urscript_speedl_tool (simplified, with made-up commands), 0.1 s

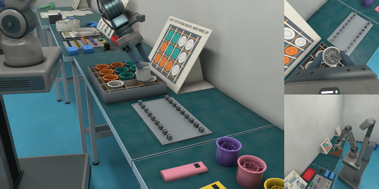R 1 337 991, 49 85 -21, -40 0 -92, 61. Base. Camera 1236, 0 43 90, 100 1 0

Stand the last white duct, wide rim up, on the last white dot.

speedl(in_tool([-0.123, -0.004, -0.045, 0.00, 0.00, 0.00]), a=5)
rq_move(138)
set_base([0.000, 0.000, 0.00])
